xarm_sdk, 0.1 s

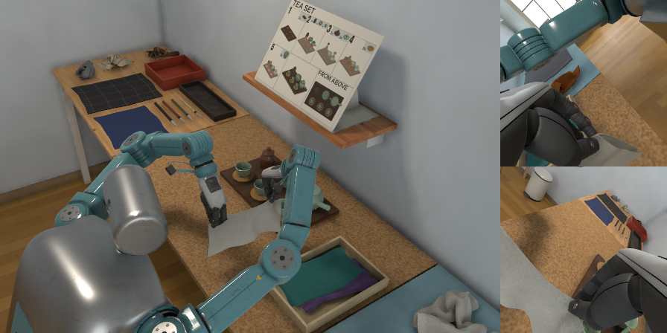R 657 -13 192, 0 0 -100, 7 100 0, 0, tips 19 45 122, 17 56 126, 5 45 123. L 463 11 192, 0 0 -100, 8 100 0, 0, tips 17 -40 122, 21 -53 124, 4 -45 124. Base. Camera -92 -806 1098, 52 62 -59, 77 -64 1
right.set_servo_cartesian([656.6, -13.2, 191.9, -179.9, 0.0, 176.1])
right.set_gripper_position(0)
right.move_thumb(19.1, 44.5, 122.1)
right.move_index(16.8, 56.1, 125.9)
right.move_middle(5.1, 44.6, 122.7)
left.set_servo_cartesian([463.2, 11.1, 191.8, 179.8, -0.3, 175.4])
left.set_gripper_position(0)
left.move_thumb(17.0, -39.5, 122.1)
left.move_index(21.4, -53.1, 123.7)
left.move_middle(4.0, -45.3, 124.2)
base.move(0.0, 0.0, 0.0)

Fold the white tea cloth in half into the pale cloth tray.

right.set_servo_cartesian([656.7, -12.5, 192.1, -179.8, 0.1, 176.1])
right.move_thumb(18.2, 62.9, 113.5)
right.move_index(19.6, 36.5, 117.6)
right.move_middle(4.9, 42.0, 120.8)
left.set_servo_cartesian([462.6, 12.0, 192.0, 179.9, -0.3, 175.4])
left.move_thumb(18.0, -58.3, 114.1)
left.move_index(20.1, -41.3, 118.4)
left.move_middle(5.4, -37.7, 120.0)
base.move(-0.6, -8.6, 0.1)
